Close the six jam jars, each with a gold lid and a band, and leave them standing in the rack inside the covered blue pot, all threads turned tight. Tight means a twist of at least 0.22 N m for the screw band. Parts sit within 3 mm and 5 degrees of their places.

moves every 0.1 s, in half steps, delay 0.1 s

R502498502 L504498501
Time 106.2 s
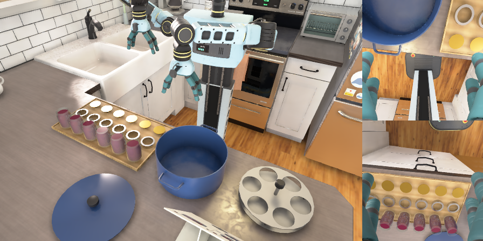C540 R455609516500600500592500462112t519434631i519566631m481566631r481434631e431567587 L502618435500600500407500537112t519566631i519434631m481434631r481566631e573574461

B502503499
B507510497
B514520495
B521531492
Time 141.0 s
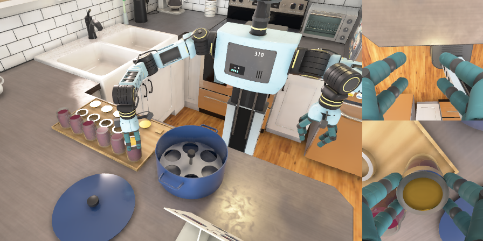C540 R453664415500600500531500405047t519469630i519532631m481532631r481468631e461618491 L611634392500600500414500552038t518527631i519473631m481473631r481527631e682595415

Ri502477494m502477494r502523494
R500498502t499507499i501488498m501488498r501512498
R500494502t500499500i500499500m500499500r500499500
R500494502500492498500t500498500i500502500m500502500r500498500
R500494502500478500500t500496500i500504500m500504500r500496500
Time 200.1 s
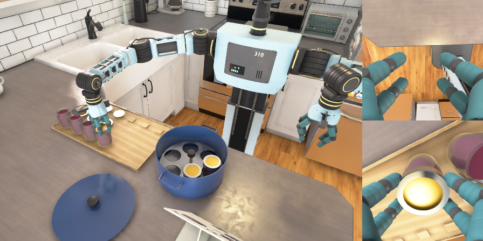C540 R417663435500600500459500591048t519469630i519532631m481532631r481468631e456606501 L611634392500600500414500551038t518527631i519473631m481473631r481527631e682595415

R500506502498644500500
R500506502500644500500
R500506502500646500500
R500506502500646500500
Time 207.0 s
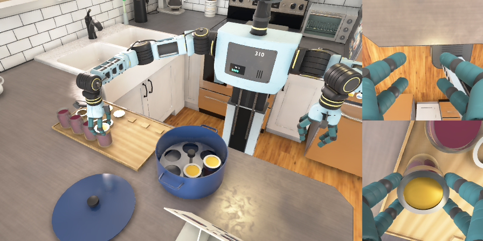C540 R417664435500600500519500598047t519469630i519532631m481532631r481469631e456609501 L611634392500600500414500552038t518527631i519473631m481473631r481527631e682595415

R500524502500640500500
R500524502500624500500
R500524502500610500500
R500524502500600500500
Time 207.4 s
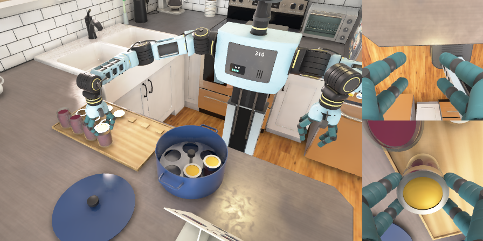C540 R417664435500600500582501558047t519469630i519532630m481532630r481469631e456609500 L611634392500600500414500552038t518527631i519473631m481473631r481527631e682595415

R500524502500598500500
R500526502500596500500
R498524500500596500500
R494526501500596500500
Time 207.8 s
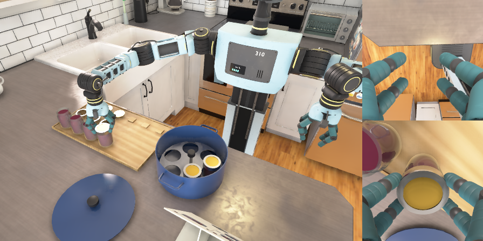C540 R418664435500600499600500507047t519469630i519532630m481532630r481469631e456610501 L612634392500600500414500552038t518527631i519473631m481473631r481527631e682595415

R494526501502586500500
R492526501502568500500
R494526501502552500500
R494504501500482500500
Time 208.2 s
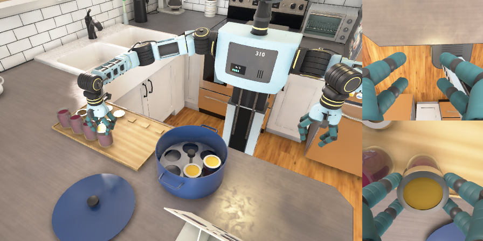C540 R418664435500600499592500460047t519469630i519532630m481532630r481469631e456610500 L612634392500600500414500551038t518527631i519473631m481473631r481527631e682595415

hold
hold
hold
hold
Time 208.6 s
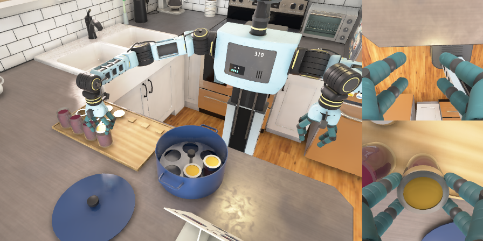C540 R417664435500600499596500473047t519469630i519532630m481532631r481469631e456610501 L611634392500600500414500552038t518527631i519473631m481473631r481527631e682595415

hold
R502488500500496500500
R508468497500492500500
R526442486500474500500
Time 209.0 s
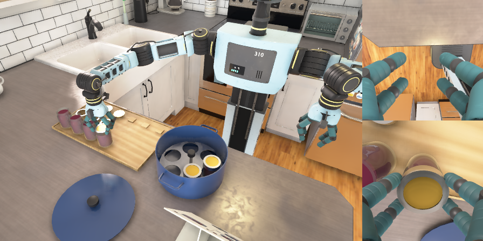C540 R417664435500600499597500474047t519469630i519532630m481532631r481469631e456610501 L611634392500600500414500551038t518527631i519473631m481473631r481527631e682595415

R551422474500454500500
R581418459500430502500
R601424448500414502500
R612432441500402502500
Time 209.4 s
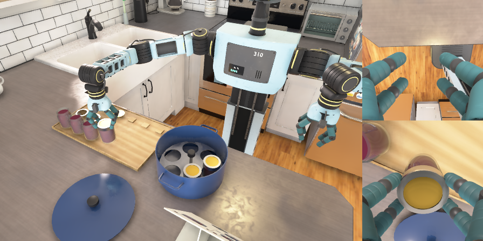C540 R427651429499600499600501508047t519469630i519532631m481532631r481469631e456607500 L611634392500600500414500551038t518527631i519473631m481473631r481527631e682595415

R616438438500398500500
R616440436500396500500
R616440436500396500500
R616440438500396500500
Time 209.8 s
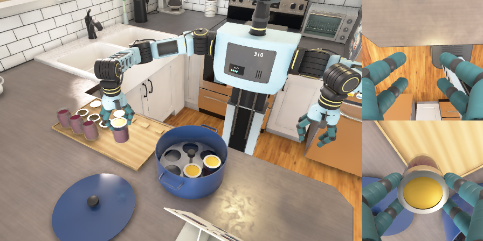C540 R443643419499600499583501555047t519469630i519532631m481532631r481469631e457605495 L610634392500600500414500552038t518527631i519473631m481473631r481527631e682595415

R618440438500396500500e524466430
R618446436500396500500e528460429
R620454435500394500500e536450428
R622468435500396500500e541460425
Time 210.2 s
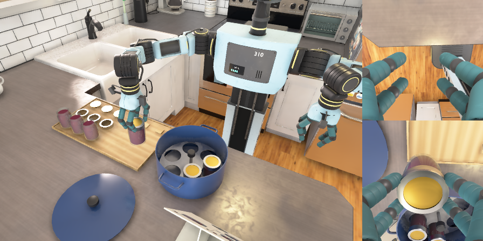C540 R462634408500600499538501593047t519469630i519532631m481532631r481469631e460601484 L611634392500600500414500551038t518527631i519473631m481473631r481527631e682595415

R622478435500396500500e549472422
R620486435500400500500e555482423
R614490438498406500500
R595494449498422500500
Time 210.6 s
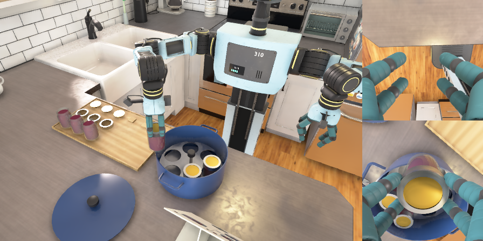C540 R484630395500600500474500596047t519469630i519532631m481532631r481469631e470594469 L611634392500600500414500552038t518527631i519473631m481473631r481527631e682595415

R571496463498442500500
R541496480498464500500
hold
hold
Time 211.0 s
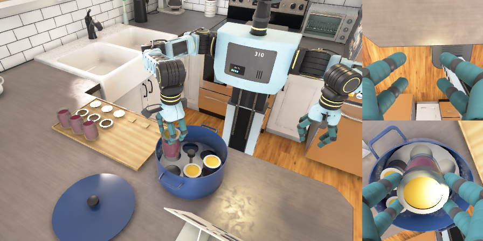C540 R494630390499600500449500586047t519469630i519532631m481532631r481469631e475594463 L611634392500600500414500552038t518527631i519473631m481473631r481527631e682595415

R501496504
hold
hold
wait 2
R499496506
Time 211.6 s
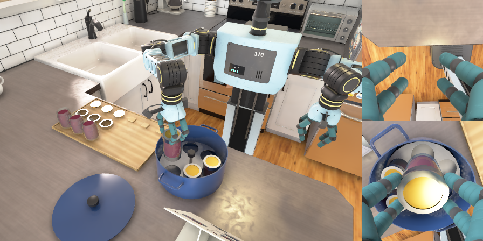C540 R494630390499600499449500586047t519469630i519532631m481532631r481469631e475594463 L611634392500600500414500552038t518527631i519473631m481473631r481527631e682595415

hold
hold
hold
R496514501502500498500
R491536497
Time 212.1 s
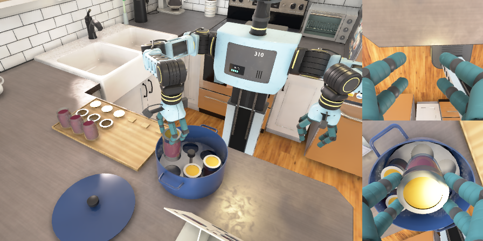C540 R494630390499600499449500586047t519469630i519532631m481532631r481469631e475594463 L611634392500600500414500551038t518527631i519473631m481473631r481527631e682595415

R493566497
R496588499
R498600502
R499598504500498500500
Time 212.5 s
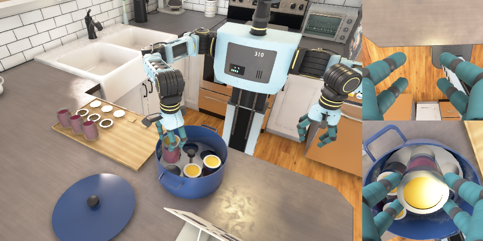C540 R493639389500600500449500586047t519469630i519532631m481532631r481469631e475598463 L611634392500600500414500552038t518527631i519473631m481473631r481527631e682595415

R501580504
R501562504
R501546504
R501540504
